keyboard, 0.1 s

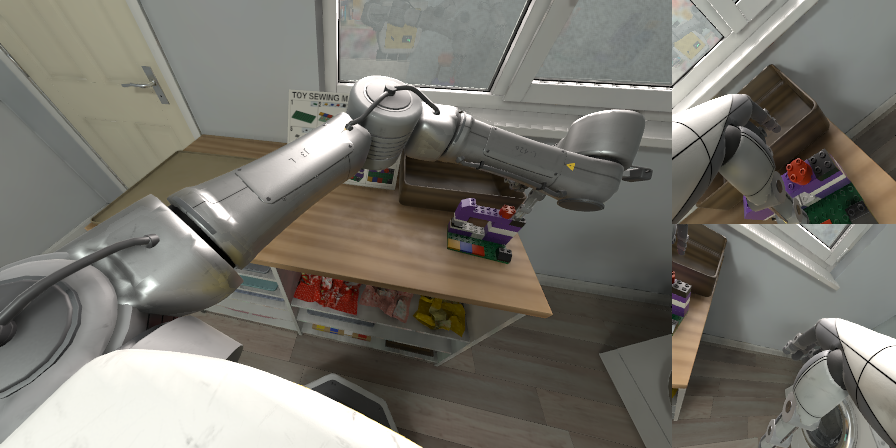R 593 287 105, 0 100 0, 63 0 78, 104, tips 9 -10 133, 25 112 135, 7 113 135, -11 113 131. L 455 379 421, 0 100 0, -32 0 -95, 73, tips 9 10 133, 17 -112 134, 7 -46 82, -11 -43 71. Base. Head 24 48. Camera 534, 0 74 67, 100 0 0

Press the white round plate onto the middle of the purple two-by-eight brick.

-
